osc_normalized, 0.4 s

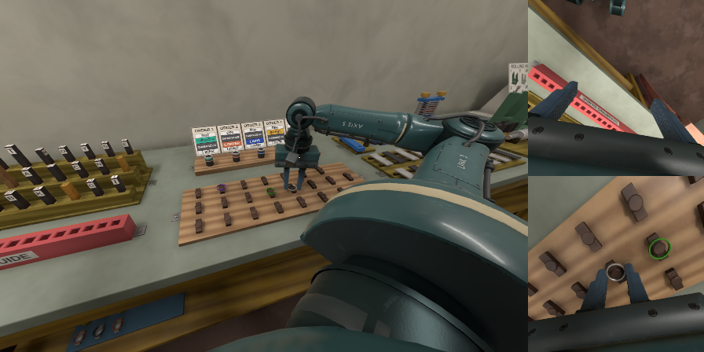R 305 -427 12, 0 0 -100, 78 63 0, 28. L 427 196 207, 0 0 -100, 0 100 0, 110. Base. Head -48 35. Camera 89 -65 333, 55 -60 -57, -74 -67 0

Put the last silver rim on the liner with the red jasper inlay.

[0.059, -0.137, 0.154, 0.000, 0.000, 0.000, 0.54, 0.000, 0.000, 0.000, 0.000, 0.000, 0.000, -1.00, 0.000, 0.000, 0.000, 0.000, 0.000]
